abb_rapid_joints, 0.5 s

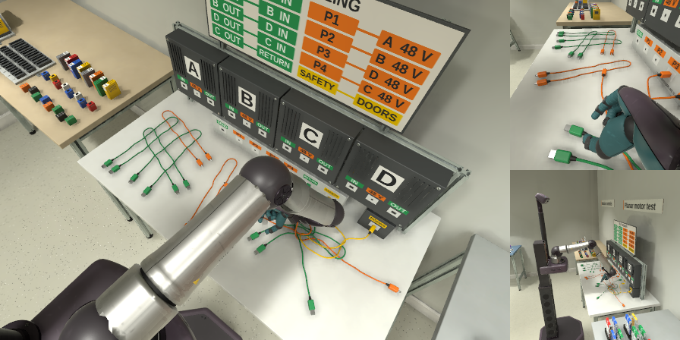R joints 8 81 -16 64 -121 -79 75, 511 0 854, -53 23 -82, 39 92 0, 16, tips 15 26 124, 15 69 126, 7 44 74, -10 41 66, -22 39 59. Torso joints 826. Base. Camera 155 -194 1760, 46 32 -83, 60 -80 3
MoveAbsJ [7.5,81.4,-15.8,64.5,-121.0,-79.0,75.0], vmax, fine, tool0;
g_MoveTo 15.7;
Set_thumb [15.1,25.5,124.0];
Set_index [15.1,68.8,125.6];
Set_middle [6.6,43.7,74.3];
Set_ring [-9.6,40.7,66.3];
Set_little [-21.5,39.4,59.1];
Set_torso [826.2];
Set_base [0.0,0.0,0.0];

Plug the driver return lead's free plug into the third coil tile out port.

MoveAbsJ [7.2,82.1,-15.6,65.2,-120.8,-77.9,73.7], vmax, fine, tool0;
g_MoveTo 15.5;
Set_thumb [14.4,25.4,123.9];
Set_index [15.4,67.8,125.6];
Set_middle [6.5,43.9,74.4];
Set_ring [-9.6,40.7,66.5];
Set_little [-21.3,39.0,58.2];
Set_base [0.1,0.0,0.0];
